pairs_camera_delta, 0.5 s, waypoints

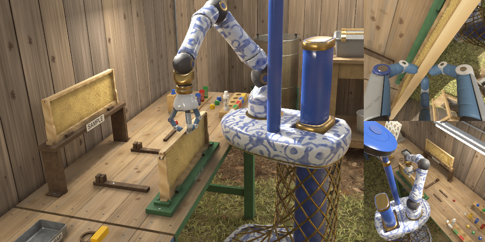R 19 41 1480, 6 95 32, 93 6 -35, 21, tips 0 -22 132, 15 9 131, -13 9 132. Base. Camera 726, -6 -94 -35

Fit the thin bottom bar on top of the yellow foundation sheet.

position x=+1 y=-1 z=+2 rotation rx=+0.0 ry=+0.0 rz=+0.1 grip=-15 thumb thumb_x=+0 thumb_y=+4 thumb_z=-2 index index_x=+0 index_y=-3 index_z=-1 middle middle_x=+0 middle_y=-3 middle_z=-1
